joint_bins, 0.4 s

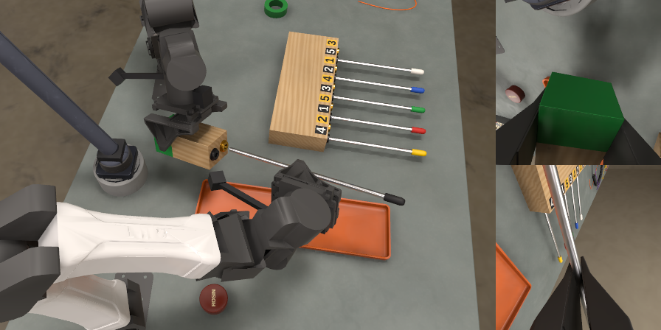R joints 18 -14 141 -13 50 61, 341 -62 166, 46 83 -32, -4 38 92, 7. L joints 71 -13 120 49 87 45, 115 20 116, 8 -41 -91, 46 82 -33, 60. Camera 270 -436 781, -2 52 -85, 100 4 1

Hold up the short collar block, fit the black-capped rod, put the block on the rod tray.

128 128 128 128 128 128 0 126 131 125 129 127 127 169
